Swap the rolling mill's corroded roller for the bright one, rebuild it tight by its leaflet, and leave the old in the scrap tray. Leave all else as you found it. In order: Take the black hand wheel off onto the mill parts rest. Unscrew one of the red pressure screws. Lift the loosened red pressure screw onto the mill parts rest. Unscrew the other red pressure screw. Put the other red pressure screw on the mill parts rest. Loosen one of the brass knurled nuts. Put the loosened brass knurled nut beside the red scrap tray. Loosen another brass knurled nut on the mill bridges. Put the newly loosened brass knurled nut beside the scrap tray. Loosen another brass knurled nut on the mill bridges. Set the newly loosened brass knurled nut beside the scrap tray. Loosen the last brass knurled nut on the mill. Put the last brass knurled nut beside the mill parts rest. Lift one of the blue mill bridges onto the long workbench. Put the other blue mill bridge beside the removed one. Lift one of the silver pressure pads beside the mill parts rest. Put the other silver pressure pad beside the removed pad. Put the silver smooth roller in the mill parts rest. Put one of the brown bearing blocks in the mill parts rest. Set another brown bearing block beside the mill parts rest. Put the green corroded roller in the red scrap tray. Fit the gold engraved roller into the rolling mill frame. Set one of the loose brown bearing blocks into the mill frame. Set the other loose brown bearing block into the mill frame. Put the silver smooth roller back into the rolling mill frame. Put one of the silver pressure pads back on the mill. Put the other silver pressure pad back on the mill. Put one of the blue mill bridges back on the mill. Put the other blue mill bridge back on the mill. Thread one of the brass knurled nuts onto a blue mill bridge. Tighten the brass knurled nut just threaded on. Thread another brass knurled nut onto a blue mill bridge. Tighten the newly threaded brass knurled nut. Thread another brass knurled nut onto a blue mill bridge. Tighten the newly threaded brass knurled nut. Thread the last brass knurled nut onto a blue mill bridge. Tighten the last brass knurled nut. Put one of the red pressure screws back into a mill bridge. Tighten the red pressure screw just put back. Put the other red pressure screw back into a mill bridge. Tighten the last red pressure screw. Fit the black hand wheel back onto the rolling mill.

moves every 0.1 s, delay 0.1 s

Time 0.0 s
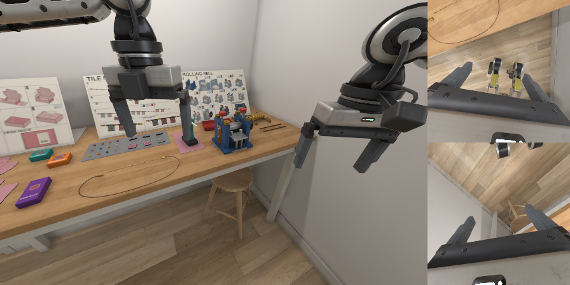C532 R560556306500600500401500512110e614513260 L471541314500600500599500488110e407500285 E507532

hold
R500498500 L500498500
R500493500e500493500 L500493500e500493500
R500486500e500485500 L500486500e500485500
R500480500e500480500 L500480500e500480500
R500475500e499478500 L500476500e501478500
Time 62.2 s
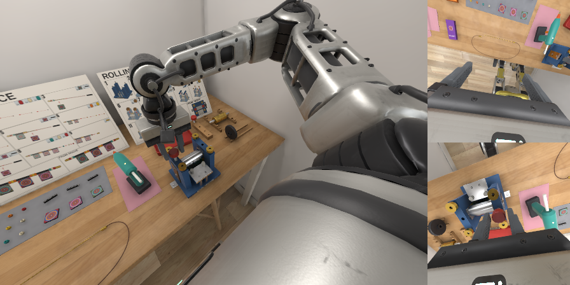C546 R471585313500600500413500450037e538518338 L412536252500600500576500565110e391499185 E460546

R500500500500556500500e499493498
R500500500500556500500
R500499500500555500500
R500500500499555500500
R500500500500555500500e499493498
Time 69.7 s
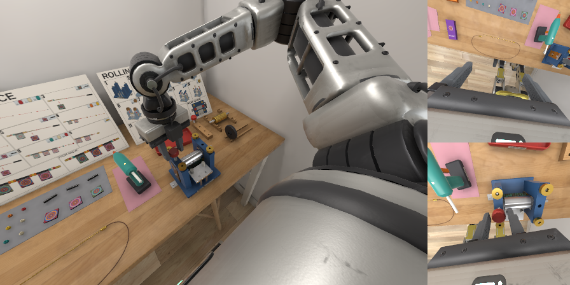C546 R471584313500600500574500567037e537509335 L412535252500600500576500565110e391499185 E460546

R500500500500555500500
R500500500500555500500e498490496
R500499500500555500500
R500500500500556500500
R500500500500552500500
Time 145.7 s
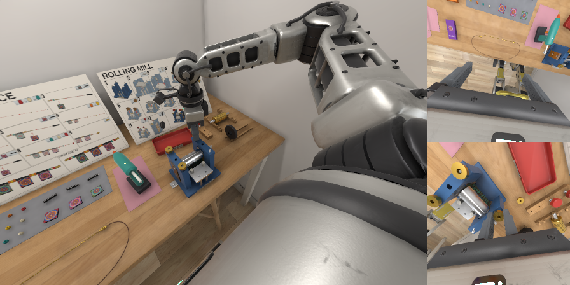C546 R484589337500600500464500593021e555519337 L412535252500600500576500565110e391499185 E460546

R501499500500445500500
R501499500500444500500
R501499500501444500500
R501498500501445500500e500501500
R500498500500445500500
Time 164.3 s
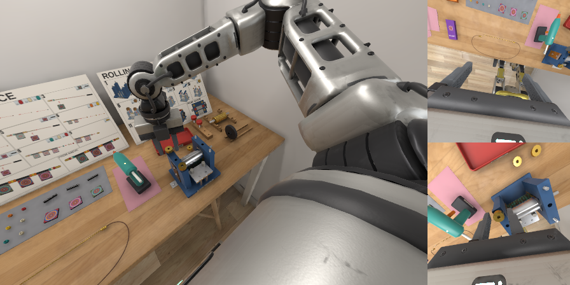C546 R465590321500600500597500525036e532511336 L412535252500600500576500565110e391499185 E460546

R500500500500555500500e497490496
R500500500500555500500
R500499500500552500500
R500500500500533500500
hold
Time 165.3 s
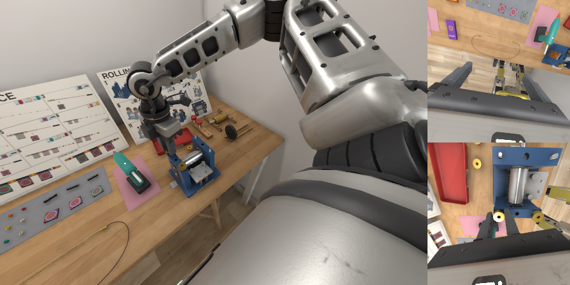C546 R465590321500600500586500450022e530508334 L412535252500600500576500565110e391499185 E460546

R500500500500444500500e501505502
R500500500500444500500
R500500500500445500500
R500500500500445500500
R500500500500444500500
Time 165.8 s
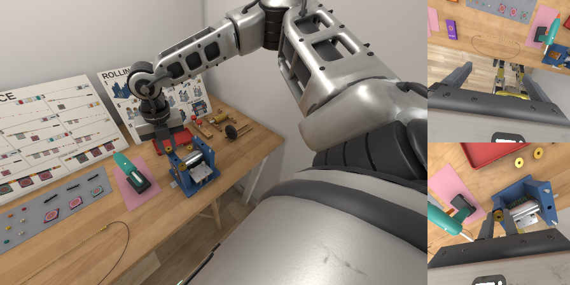C546 R465590321500600500587500549022e532512336 L412535252500600500576500565110e391499185 E460546

R501500500500444500500
R501500500500445500500e501503501
R501500500500445500500
R501500500500444500500
R501500500501444500500
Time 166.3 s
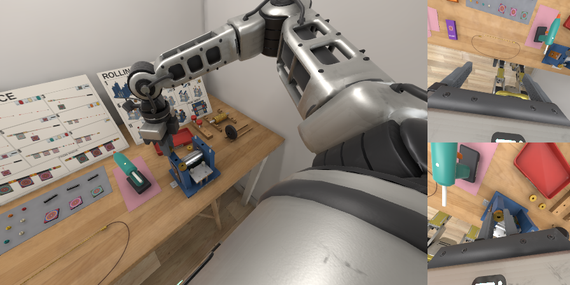C546 R465590321500600500501500600022e533515337 L412536252500600500576500565110e391499185 E460546

R501500500501445500500
R501500500500445500500e502503501
R501500501500444500500
R501500501501444500500
R500500501501445500500
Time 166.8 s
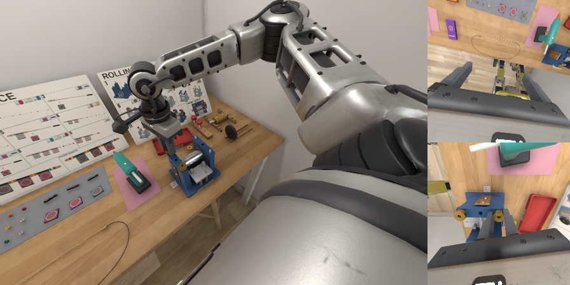C546 R465590321500600500414500551022e533518338 L412536252500600500576500565110e391499185 E460546

R500500501500445500500e499502500
R500500501500445500500
R500500501501444500500
R500500501501444500500
R500500501500445500500e499501500
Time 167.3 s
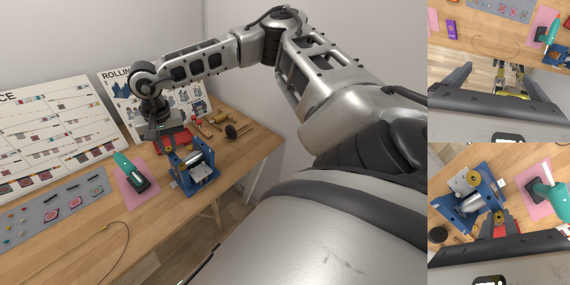C546 R465590321500600500413500451022e534520338 L412535252500600500576500565110e391499185 E460546

R500500501500445500500
R500500501501444500500
R500500501501448500500
R500500500501468500500
R500500500501488500500
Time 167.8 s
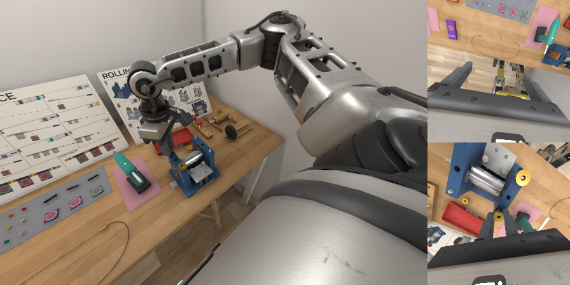C546 R465590321500600499491499400022e534522339 L412535252500600500576500565110e391499185 E460546

R500500500500498500500
hold
hold
R500500500500523500515
R500500500500546500500e499494499
R500500500500555500500
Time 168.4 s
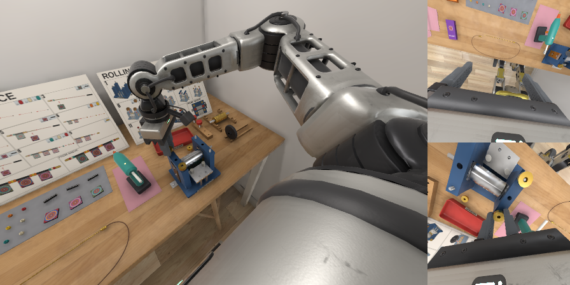C546 R465590321500600500482500402036e534523339 L412535252500600500576500565110e391499185 E460546

R500500500500556500500
R500500500500556500500
R500500500500555500500e500495499
R500500500500555500500
R500500500500555500500
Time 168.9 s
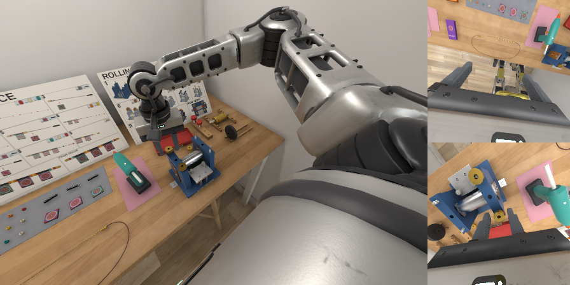C546 R465590321500600500406500465037e534520338 L412536252500600500576500565110e391499185 E460546

R500500500500556500500e500494499
R500500500500556500500
R500499500500555500500
R500500500500555501500
R500500500500556501500e499493498
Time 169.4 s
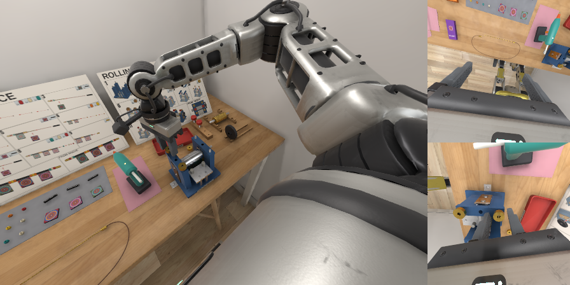C546 R465590321500600500423500564037e533518338 L412536252500600500576500565110e391499185 E460546

R500500500500556500500
R500500500500555500500
R500500500500555500500
R500500500500555500500e498493498
R500500500500555500500
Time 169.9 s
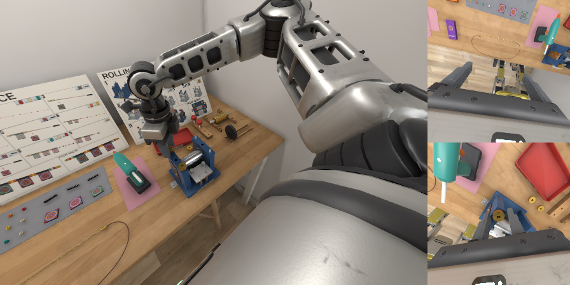C546 R465590321500600500516500599037e533515337 L412536252500600500576500565110e391499185 E460546

R500500500500556500500
R500500500500556500500
R500500500500555500500e498492497
R500500500500555500500
R500499500500555500500
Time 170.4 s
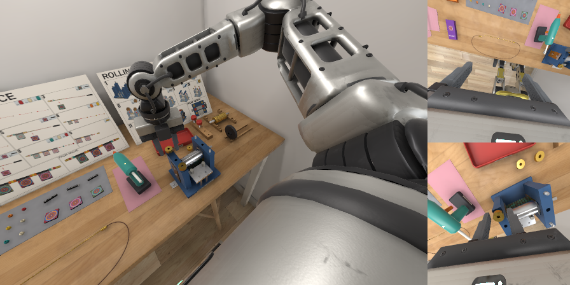C546 R465590321500600500593500536037e532512336 L412536252500600500576500565110e391499185 E460546

R500500500500556500500e498492497
R500500500500556500500
R500500500500552500500
R500500500500532500500
R500500500500511500500
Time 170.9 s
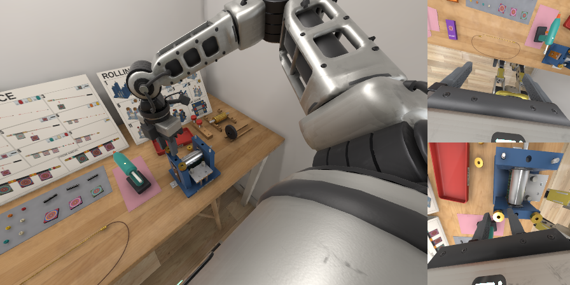C546 R465590321500600500575500434037e530508334 L412535252500600500576500565110e391499185 E460546

hold
hold
R500500500500477500464
R500500500500453500500e502505502
R500500500500445500500
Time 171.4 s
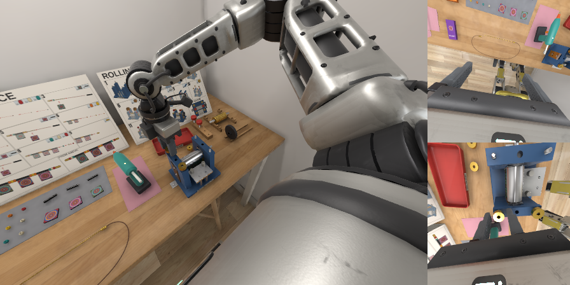C546 R465590321500600500581500441022e531508334 L412535252500600500576500565110e391499185 E460546

R500500500500445500500
R500500500500444500500
R500500500500444500500e502504502
R500500500500445500500
R501500500500445500500
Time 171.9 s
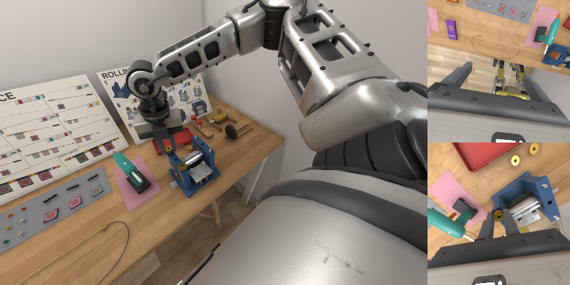C546 R465590321500600500592500540021e532512336 L412535252500600500576500565110e391499185 E460546

R501500500500444500500
R501500500500444500500
R501500500500445500500e501504501
R501500500500445500500
R501500500500444500500
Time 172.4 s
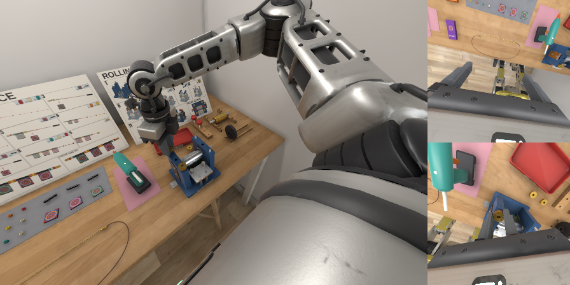C546 R465590321500600500512500599021e533515337 L412535252500600500576500565110e391499185 E460546

R501500500501444500500
R501500501501445500500e501503501
R501500501500445499500
R501500501500445499500
R500500501500444500500
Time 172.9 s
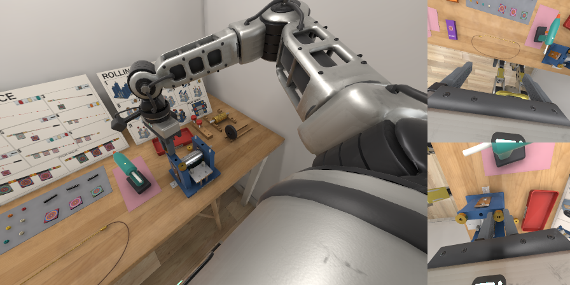C546 R465590321500600500420500560021e533518338 L412535252500600500576500565110e391499185 E460546

R500500501500444500500e500501500
R500500501501445500500
R500500501501445500500
R500500501500445500500
R500500500500444500500
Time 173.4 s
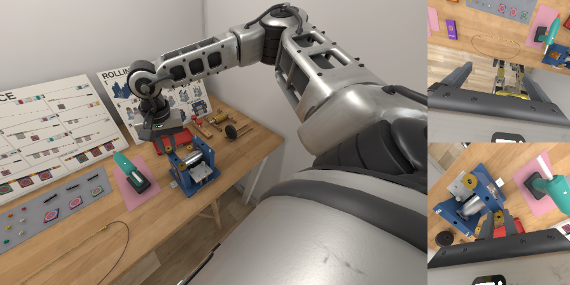C546 R465590321500600500408500461021e534520338 L412535252500600500576500565110e391499185 E460546

R500500500500444500500e499501500
R500500500500445500500
R500500500500449500500
R500500500500467500500
hold
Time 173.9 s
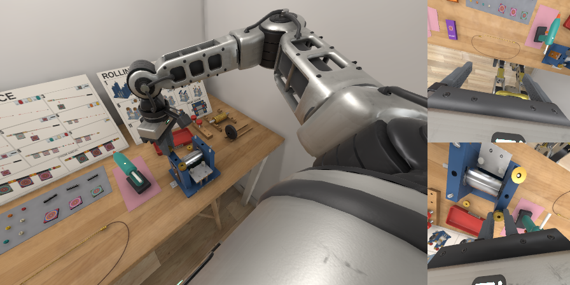C546 R465590321500600500485500401021e534522339 L412535252500600500576500565110e391499185 E460546

hold
hold
R500500500500523500515
R500500500500546500500e499495499
R500500500500555500500
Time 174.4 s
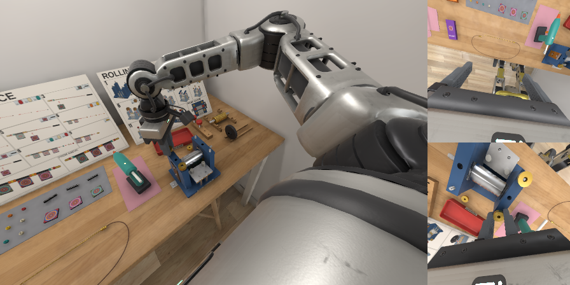C546 R465590321500600500482500402030e534522339 L412535252500600500576500565110e391499185 E460546

R500500500500555500500
R500500500500555500500
R500500500500556500500e500494499
R500500500500556500500
R500500500500555500500
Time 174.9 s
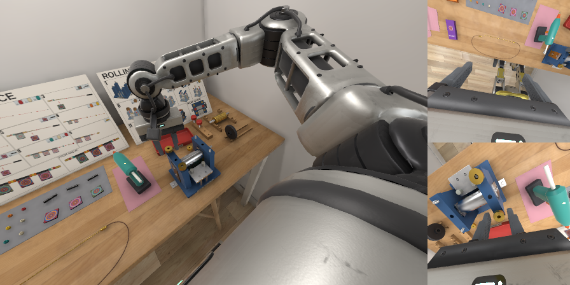C546 R465590321500600500406500465036e534520338 L412535252500600500576500565110e391499185 E460546

R500500500500555500500
R500500500500556500500e500495499
R500500500500556500500
R500500500500555500500
R500500500500555500500e499493498
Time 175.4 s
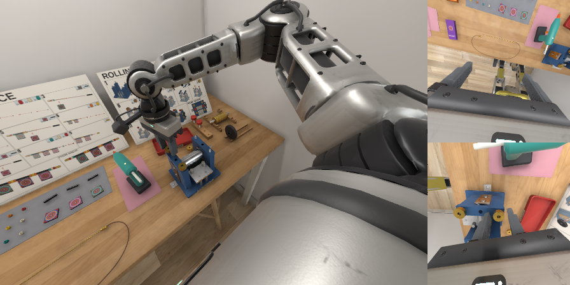C546 R465590321500600500423500564036e533518338 L412535252500600500576500565110e391499185 E460546

R500500500500555500500
R500499500500556500500
R500500500500556500500
R500500500501555500500e498493498
R500500500501555500500
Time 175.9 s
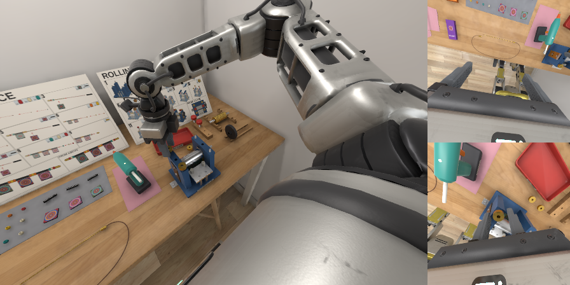C546 R465590321500600500527500596036e532514337 L412535252500600500576500565110e391499185 E460546

R500500500500555500500
R500500500499556500500e499493498
R500500500500556500500
R500500500500555500500
R500500500500555500500
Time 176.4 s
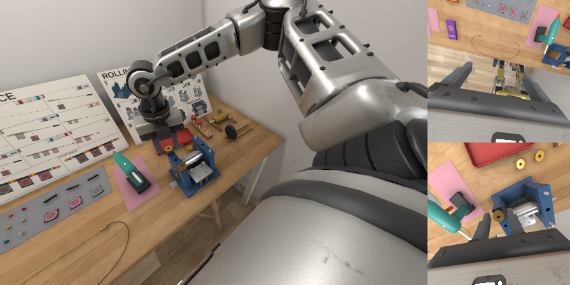C546 R465590321500600500594500535036e532512336 L412535252500600500576500565110e391499185 E460546

R500500500500556500500e497491496
R500500500500555500500
R500500500500551500500
R500500500500532500500
R500500500500512500500
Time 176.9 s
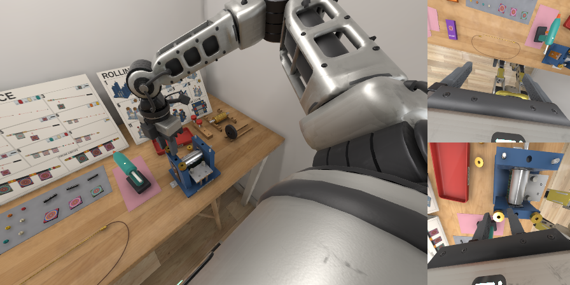C546 R465590321500600500579500439036e531508334 L412535252500600500576500565110e391499185 E460546

hold
hold
R500500500500476500464
R500499500500453500500
R500500500500445500500e502506503
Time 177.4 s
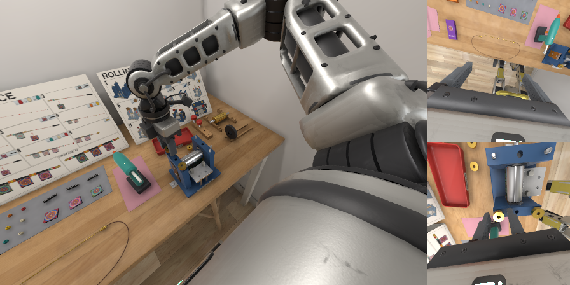C546 R465589321500600500581500441025e531508334 L412535252500600500576500565110e391499185 E460546

R500499500500445500500
R500499500500445500500
R500499500500445500500
R500499500500444500500e502505502
R500499500500444500500
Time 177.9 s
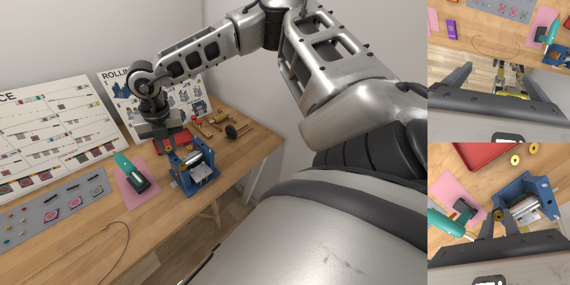C546 R465590321500600500592500540022e532513336 L412536252500600500576500565110e391499185 E460546

R500499500500444500500
R501499500500445500500
R501499500500445500500e502503501
R501499500500444500500
R500499500500444500500
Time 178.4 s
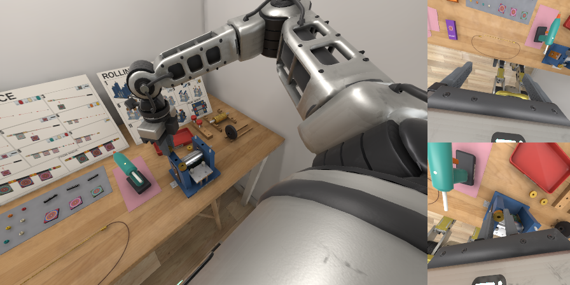C546 R465590321500600500512500599022e533516337 L412536252500600500576500565110e391499185 E460546

R500498500500445500500
R500498500500445500500e502502501
R501498501500444500500
R501498501500444500500
R500498501500445500500
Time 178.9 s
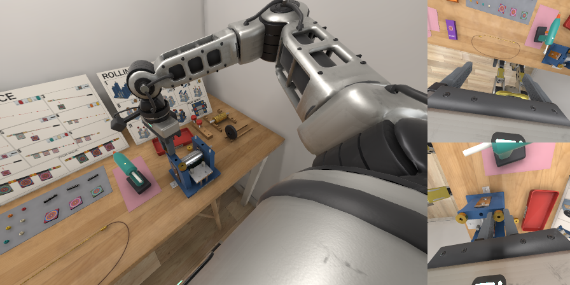C546 R465590321500600500420500560022e533518338 L412536252500600500576500565110e391499185 E460546

R500498501500445500500e500501500
R500498501500445500500
R500498501500445500500
R500498501500444500500
R500498501501444500500e500500500
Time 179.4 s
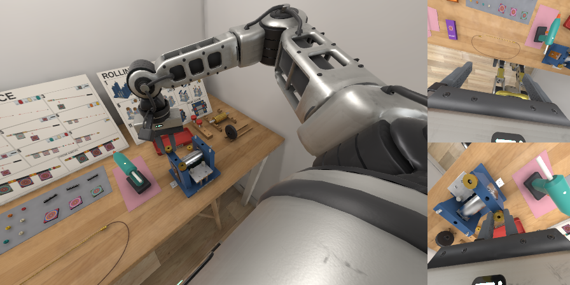C546 R465589321500600499408500461022e534521338 L412535252500600500576500565110e391499185 E460546

R500498500500445500500
R500499500500445500500
R500500500500448500500
R500500500500467500500
hold
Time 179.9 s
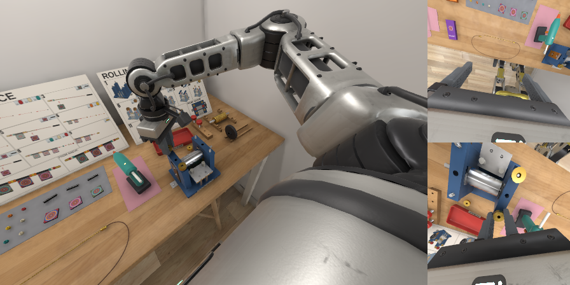C546 R465589321500600500485500401022e534522339 L412535252500600500576500565110e391499185 E460546

hold
hold
R500493500
R500485500
R500482500
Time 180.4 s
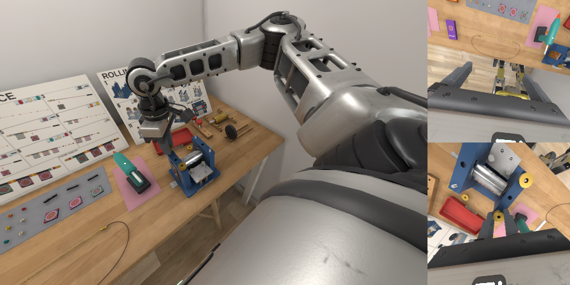C546 R465588321500600500495500400022e534522338 L412535252500600500576500565110e391499185 E460546

R500483500500503500500e502489498
R500490505500522500500e501490498
R499498509500542500500e501495499
R499505511500551500500e501499500
R499509511500552500500e500500500
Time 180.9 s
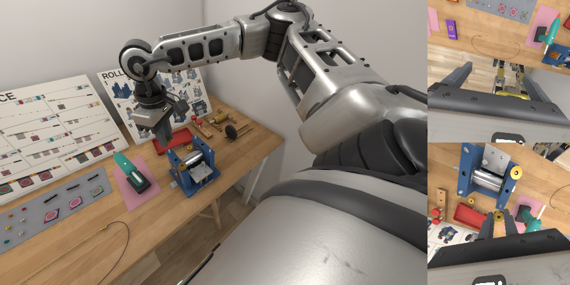C546 R465581323500600500464500407022e535518338 L412535252500600500576500565110e391499185 E460546

R499511511500552500500
R499512510500552500500
R499513510500553501500
R499513510500553501500e499501500
R499513510500552500500
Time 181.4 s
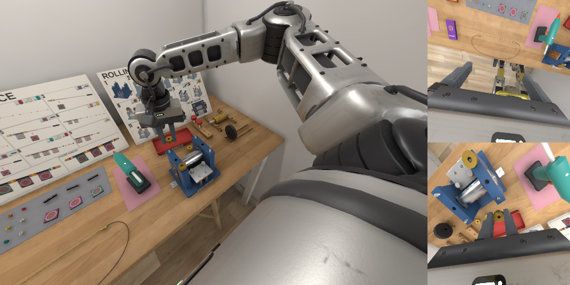C546 R464587329500600500402500479022e535519338 L412535252500600500576500565110e391499185 E460546

R499512510500552500500
R499513510500553500500
R499513510500553500500
R499514509500552500500e496501500
R499514510501552500500
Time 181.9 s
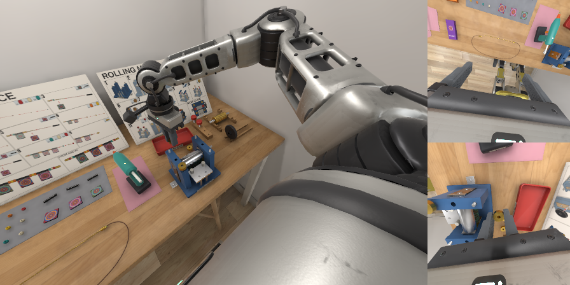C546 R464594334500600500429500570022e533521338 L412535252500600500576500565110e391499185 E460546

R500514510501553500500
R500515509500553501500
R499515508500552501500
R499516508500552500500e495504500
R499518507500553500500e492502499
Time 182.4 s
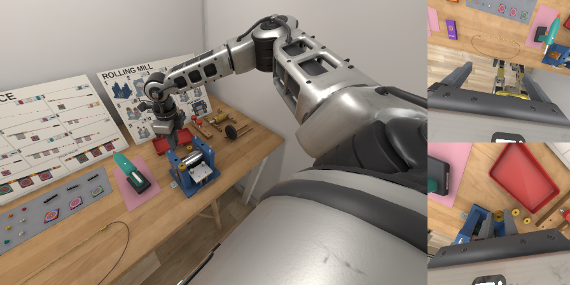C546 R463603339500600500520500598022e532524338 L412536252500600500576500565110e391499185 E460546

R499519506500549500500
R500517504500531500500
R500516502
R500516501
R500515500
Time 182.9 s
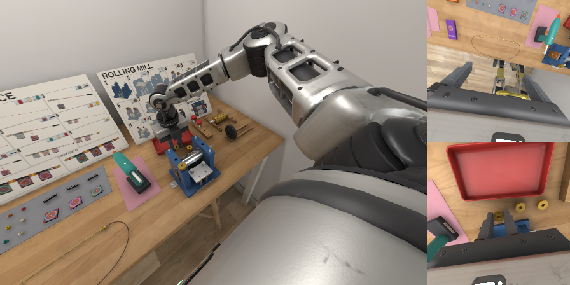C546 R463612342500600500577500564022e528526338 L412535252500600500576500565110e391499185 E460546

R500515499
R500514500
R500509500
R500503500
hold
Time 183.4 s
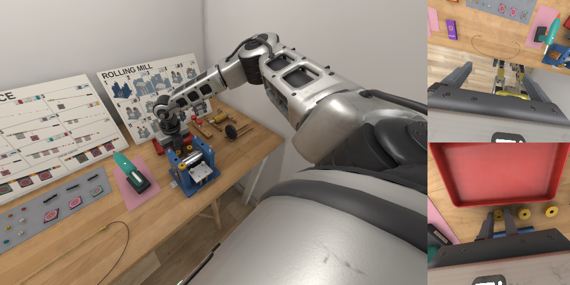C546 R463619342500600500576500564022e527530338 L412535252500600500576500565110e391499185 E460546

R500500500500501500500
R500500500
hold
R500500499500500500514
hold
